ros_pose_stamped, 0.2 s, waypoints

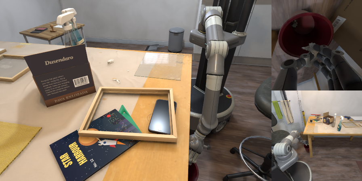R 616 449 314, 57 4 -82, 47 80 36, 6, tips 0 -21 174, 30 -3 175, 0 9 180, -30 0 176. Camera 1116 838 1279, -37 -71 -59, -87 49 -5
pose: {position: {x: 0.6164, y: 0.4485, z: 0.3144}, orientation: {x: 0.292, y: 0.909, z: 0.112, w: 0.276}}
gripper: {position: 0.0064}
thumb: {thumb_x: 0.0000, thumb_y: -0.0207, thumb_z: 0.1741}
index: {index_x: 0.0303, index_y: -0.0030, index_z: 0.1750}
middle: {middle_x: 0.0000, middle_y: 0.0090, middle_z: 0.1798}
ring: {ring_x: -0.0303, ring_y: -0.0005, ring_z: 0.1765}

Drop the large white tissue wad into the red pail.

pose: {position: {x: 0.6219, y: 0.4470, z: 0.3001}, orientation: {x: 0.292, y: 0.908, z: 0.116, w: 0.277}}
gripper: {position: 0.0000}
thumb: {thumb_x: 0.0000, thumb_y: -0.0076, thumb_z: 0.1691}
index: {index_x: 0.0303, index_y: -0.0058, index_z: 0.1737}
middle: {middle_x: 0.0000, middle_y: -0.0067, middle_z: 0.1729}
ring: {ring_x: -0.0303, ring_y: -0.0068, ring_z: 0.1734}
